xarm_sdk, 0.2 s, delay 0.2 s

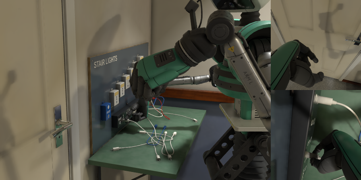R 460 -403 879, 69 56 -45, -18 -47 -86, 0, tips 14 38 123, 16 59 125, 7 45 62, -10 43 56, -22 41 51. L 337 422 1219, 15 -56 -81, -96 -27 1, 14, tips 15 -26 124, 15 -67 125, 6 -43 74, -10 -41 66, -21 -39 60. Base. Camera 317 1119 1389, 7 -97 -23, -100 -7 1
right.set_servo_cartesian([460.1, -402.8, 878.9, -117.8, -13.1, -44.2])
right.set_gripper_position(0)
right.move_thumb(14.0, 37.7, 123.4)
right.move_index(15.7, 59.1, 125.4)
right.move_middle(6.9, 45.5, 62.4)
right.move_ring(-10.3, 42.7, 56.3)
right.move_little(-22.2, 41.4, 51.3)
left.set_servo_cartesian([337.0, 422.3, 1218.9, 179.5, -35.7, -73.9])
left.set_gripper_position(126)
left.move_thumb(14.7, -26.1, 124.2)
left.move_index(15.0, -67.2, 125.4)
left.move_middle(6.0, -43.4, 74.4)
left.move_ring(-9.6, -40.5, 66.2)
left.move_little(-21.4, -39.1, 59.7)
base.move(0.0, 0.0, 0.0)

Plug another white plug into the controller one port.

right.set_servo_cartesian([456.9, -400.8, 877.3, -117.5, -13.3, -44.3])
right.move_thumb(18.9, 57.4, 115.6)
right.move_index(19.9, 35.8, 115.4)
right.move_middle(6.9, 45.5, 62.3)
right.move_ring(-10.3, 43.7, 55.3)
right.move_little(-21.9, 41.4, 51.3)
left.set_servo_cartesian([337.7, 422.4, 1218.6, 179.4, -35.7, -73.9])
left.set_gripper_position(128)
left.move_thumb(14.4, -26.7, 124.5)
left.move_index(14.7, -67.7, 125.5)
left.move_middle(5.8, -43.4, 74.4)
left.move_ring(-9.7, -40.8, 66.3)
left.move_little(-21.1, -39.1, 59.0)
base.move(0.3, -0.1, 0.0)
